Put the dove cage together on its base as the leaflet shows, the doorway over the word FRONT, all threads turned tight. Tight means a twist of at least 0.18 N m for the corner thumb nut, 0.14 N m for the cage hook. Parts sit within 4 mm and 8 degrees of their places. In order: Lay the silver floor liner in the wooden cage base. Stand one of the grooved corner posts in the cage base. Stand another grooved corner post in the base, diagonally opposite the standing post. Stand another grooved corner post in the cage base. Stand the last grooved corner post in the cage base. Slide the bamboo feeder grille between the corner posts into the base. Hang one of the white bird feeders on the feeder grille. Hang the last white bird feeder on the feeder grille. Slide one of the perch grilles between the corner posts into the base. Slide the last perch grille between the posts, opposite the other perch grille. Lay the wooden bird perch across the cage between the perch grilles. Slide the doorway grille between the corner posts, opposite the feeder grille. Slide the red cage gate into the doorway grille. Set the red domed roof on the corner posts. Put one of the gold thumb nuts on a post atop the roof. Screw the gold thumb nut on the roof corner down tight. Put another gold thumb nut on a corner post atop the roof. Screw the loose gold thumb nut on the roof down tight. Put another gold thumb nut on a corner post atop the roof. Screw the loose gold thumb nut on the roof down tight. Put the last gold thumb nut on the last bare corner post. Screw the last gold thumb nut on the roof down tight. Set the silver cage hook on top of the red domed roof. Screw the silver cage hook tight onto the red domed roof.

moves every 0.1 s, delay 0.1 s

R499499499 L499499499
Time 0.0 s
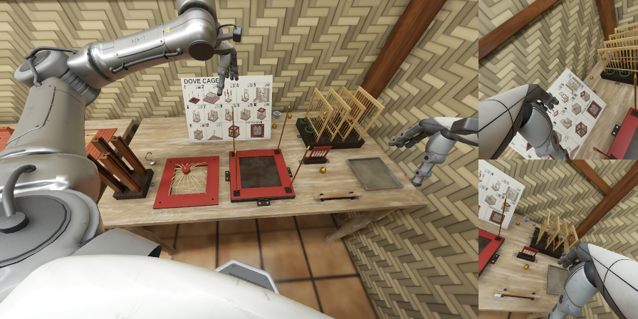C550 R600575307500600500531500595104t509490633i525612635m507613635r489613631e654554228 L491564381500600500469500405104t509510633i525388635m507387635r489387631e400542336

R499497499 L499497499
R499493499e500495501 L499492499e502494501
R500486499e500488501 L500486499e501487501
R499480499e500482501 L500481498e502482501
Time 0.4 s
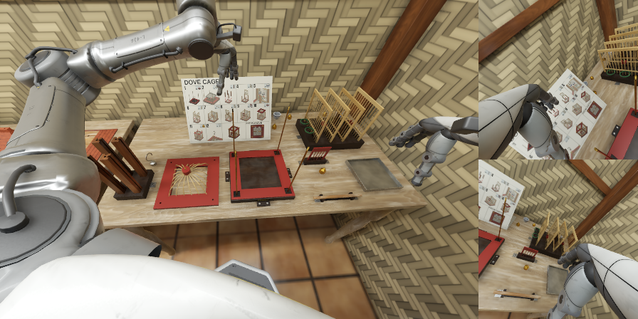C550 R600575307500600500531500595104t509490633i525612635m507613635r489613631e654555228 L491564381500600500469500405104t509510633i525388635m507387635r489387631e400543335

R499475498e500479502 L499476498e502479501
R499472499e500476503 L499472499e502477501
R499477499e500480503 L499477499e502480501
R500482499e500485502 L499482499e501483501
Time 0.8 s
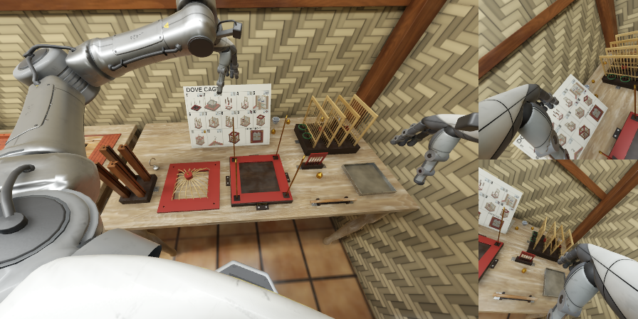C550 R600573307500600500531500595104t509490633i525612635m507613635r489613631e654554229 L491562381500600500469500405104t509510633i525388635m507387635r489387631e400541336

R500482499e500484501 L499481500e501483501
R499481499e500482502 L499481499e501483501
R499480499e500482502 L499480498e501483501
R499479499e500482502 L499479499e501482501
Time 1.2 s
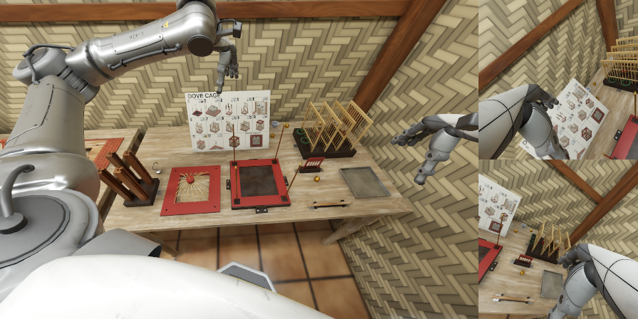C550 R600573307500600500531500595104t509490633i525612635m507613635r489613631e654554228 L491562381500600500469500405104t509510633i525388635m507387635r489387631e400541335

R499479499e500482502 L499480499e502482501
R499482499e500484502 L499482499e502484501
R500486499e500487501 L499485499e501486501
R500483499e500485501 L500483499e501484502
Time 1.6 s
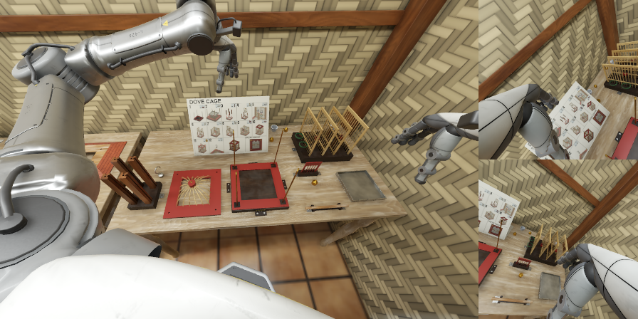C550 R600573307500600500531500595104t509490633i525612635m507613635r489613631e654553229 L491561381500600500469500405104t509510633i525388635m507387635r489387631e400541335

R499479499e500481502 L500480499e501481502
R499480499e500481501 L499480499e501481501
R499485499e500485500 L499485498e501485501
R499492499e500492501 L499492498e501492501
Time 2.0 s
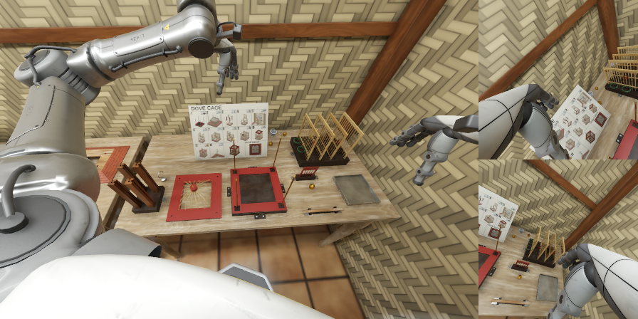C550 R600575307500600500531500595104t509490633i525612635m507613635r489613631e654555228 L491563381500600500469500405104t509510633i525388635m507387635r489387631e400542336

hold
hold
hold
hold
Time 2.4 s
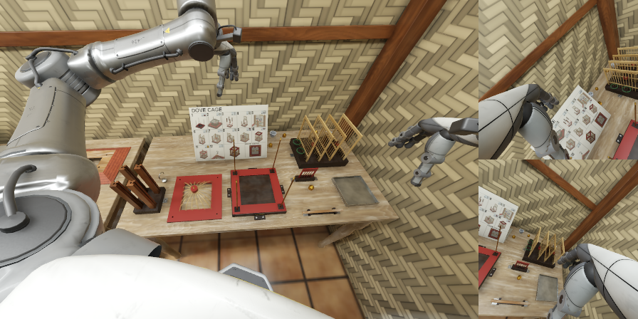C550 R600576307500600500531500595104t509490633i525612635m507613635r489613631e654554228 L491564381500600500469500405104t509510633i525388635m507387635r489387631e400542335

L498498499500501500500
L491499503500506501500
L483499508499511502500
L474499513498517503500
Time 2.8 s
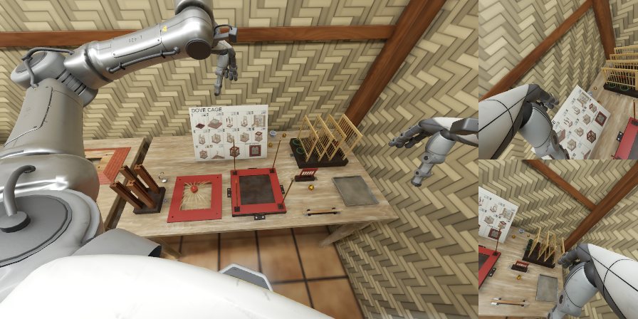C550 R600575307500600500531500595104t509490633i525612635m507613635r489613631e654554228 L488564382498600500463499407104t509510633i525388635m507387635r489387631e398542335

L467499517498523503500
L463499519497526504500
L461499519497527504500
L462499520497527504500
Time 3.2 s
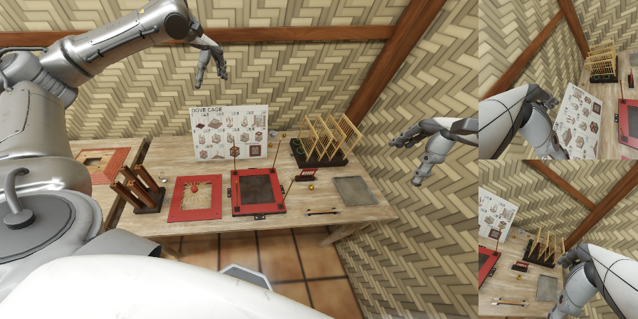C550 R600575307500600500531500595104t509490633i525612635m507613635r489613631e654554228 L474564390492600497434492425104t509510633i525388635m506387635r489387631e390541329

L462499520498527505500
L462499519498527505500
L462499519497528505500
L462499519497528505500
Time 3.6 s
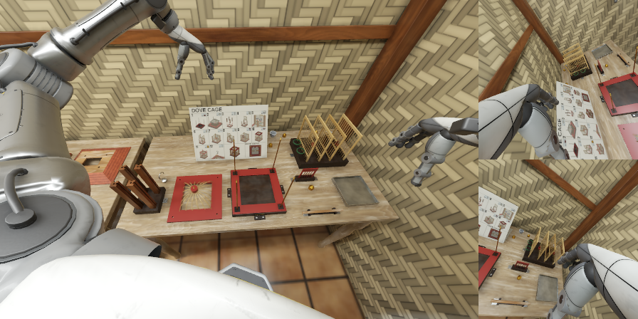C550 R600575307500600500531500595104t509490633i525612635m507613635r489613631e654554228 L457564399484599497410485459104t509510633i525388635m506387635r489387631e389540328

L463499519498527505500
L465499518498525506500
R500499498 L469499515498523506500
L476499510498518504500
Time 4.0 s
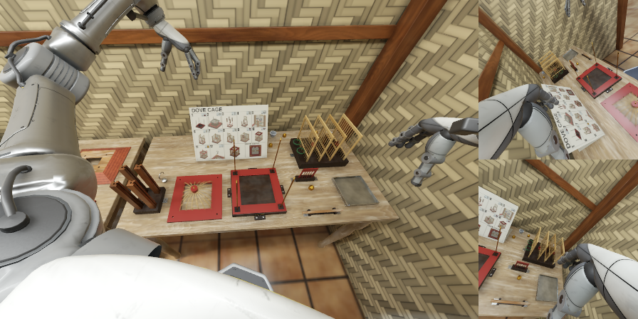C550 R600575307500600500531500595104t509490633i525612635m507613635r489613631e654554228 L441565407478598501402478498104t509510633i525388635m506387635r489387631e396539333

L483499506499513504500
L491498503
L498499500500502502500
hold
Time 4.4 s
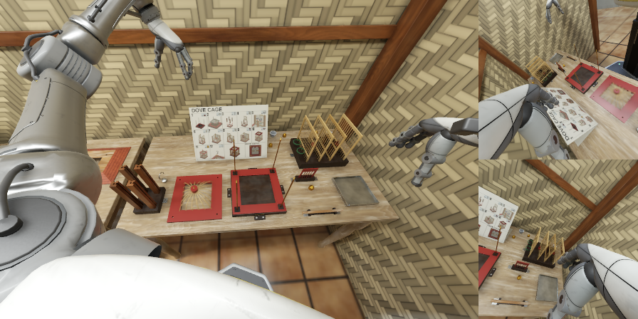C550 R600575307500600500531500595104t509490633i525612635m507613635r489613631e654554228 L434564411475597503404475514104t509510633i525388635m506387635r489387631e403537336

L500499498
hold
hold
L500498498
hold
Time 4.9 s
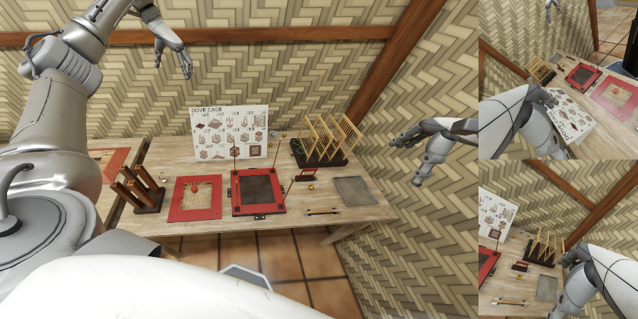C550 R600575307500600500531500595104t509490633i525612635m507613635r489613631e654554228 L434565411475597503404475514104t509510633i525388635m506387635r489387631e404537337

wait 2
R499500499
R496501499500500502500
R491502498499500506500e500500501
R484505498498501511500e500496500
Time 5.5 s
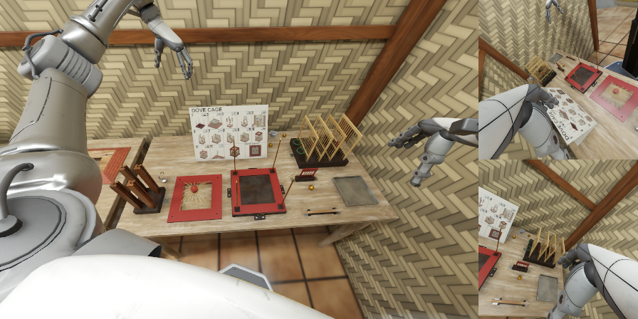C550 R600576307499600500531501595104t509490633i525612635m507613635r489613631e654555228 L434564411475597503404475514104t509510633i525388635m506387635r489387631e404537337

R478506498497502515500e500496501
R472506497496503520500e500495499
R467505496494505526500e500495498 L499499498e503499501
R464503496491509531500e500495497 Le503497501
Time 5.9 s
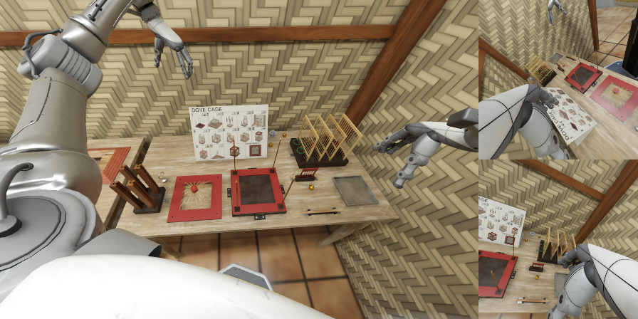C550 R589578306477597495532512594104t509490633i525612635m506613635r489613631e654552227 L434564411475597503404475514104t509510633i525388635m506387635r489387631e404537337

R462498498489513535500e501495498 L500499498
R463491501486518540500e500492496 Le504498502
R467485507482524544500e501491493
R476480516479530546500e501491493
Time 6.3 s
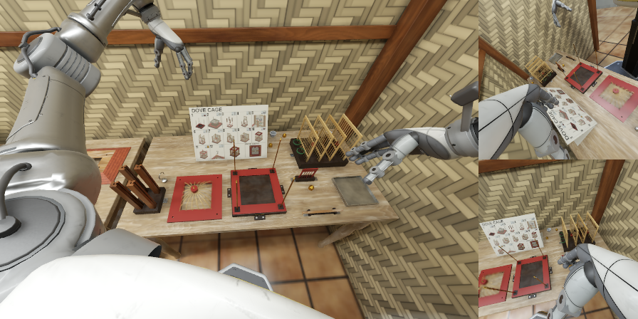C550 R571577305431572489534545583104t509490633i525612635m506613635r489613631e654549226 L434564410475597503404475514104t509510633i525388635m506387635r489387631e403536336

R490476527476537549500e500493492
R507475540473543551500e500491492
R526476551472547553500e500493493
R543476560473550554500e500497497
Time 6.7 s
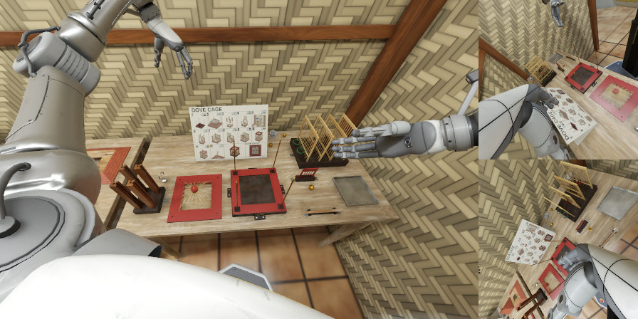C550 R565565318403510521518589541104t509490633i525612635m506613635r489613631e654544222 L434564410475597503404475514104t509510633i525388635m506387635r489387631e403536336

R555475564475550555500e500500503
R561472565479548556500e500504511
R560469563483544556500e498509522
R552469558485540556500
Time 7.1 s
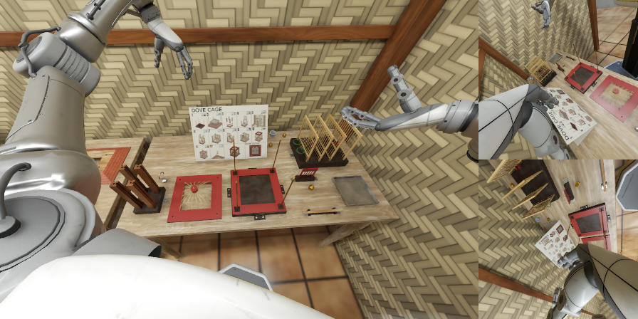C550 R588551349455467583457590512104t509490633i525612635m506613635r489613631e654543224 L434564410475597503404475514104t509510633i525388635m506387635r489387631e403536336

R543473551486536556500e495516537
R533482543485533556500e492518541
R525497534482530555500e491514542
R518510525479528552500e489509540
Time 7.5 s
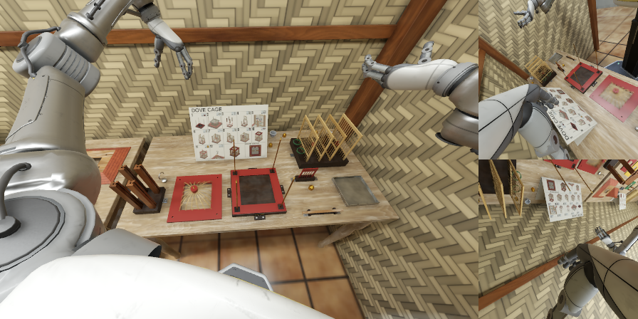C550 R611541373529484594413536533104t509490633i525612635m506613635r489613631e652547238 L434564410475597503404475514104t509510633i525388635m506387635r489387631e403536336

R514520514475527549500e489502535
R513528503473527546500e490493528 Le505499503
R513529493472529542500e492484520
R516527483473530538500e493477514
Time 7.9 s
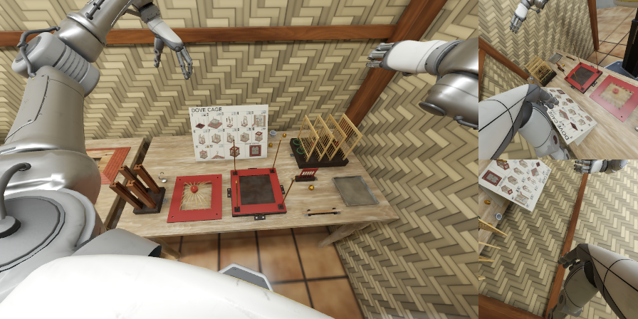C550 R620553380553548570424490564104t509490633i525612635m506613635r489613631e648548250 L434564410475597503404475514104t509510633i525388635m506387635r489387631e403536336

R518521475475532534500e495474507
R521514470477533530500e496472503
R520508467479532527500e497473499
R518503466481531523500e497475497
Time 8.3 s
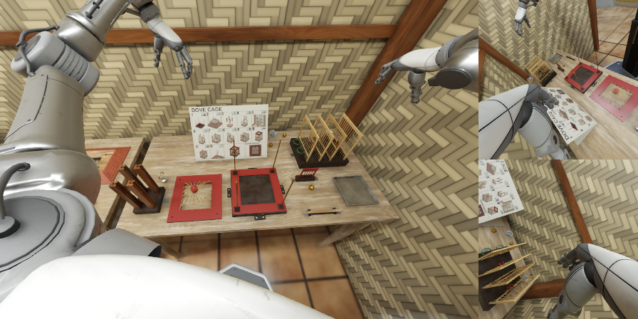C550 R627565368537591520469492595104t509490633i525612635m506613635r489613631e647537252 L434564410475597503404475514104t509510633i525388635m506387635r489387631e403535336

R516500467484529519500e497478497
R512497471486525516500e497481497
R509495475489521513500e497484499
R507495479491517509500e497488500 L500499498
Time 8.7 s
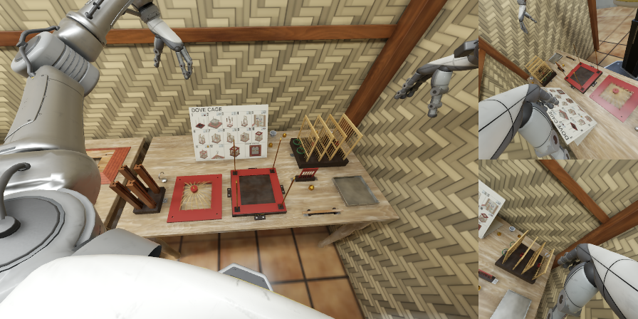C550 R633566353508599486511513599104t509490633i525612635m506613635r489613631e646527249 L434564410475597503404475514104t509510633i525388635m506387635r489387631e403536336

R505496484493513506500e498494500
R503496489496509504500e498495502
R501498494498504502500
hold
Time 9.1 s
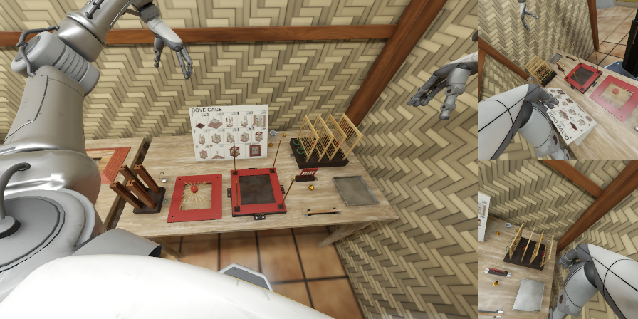C550 R634565346493597476529525592104t509490633i525612635m506613635r489613631e646522247 L434564410475597503404475514104t509510633i525388635m506387635r489387631e403536336

hold
R500499499500500500500
hold
hold
R499499499
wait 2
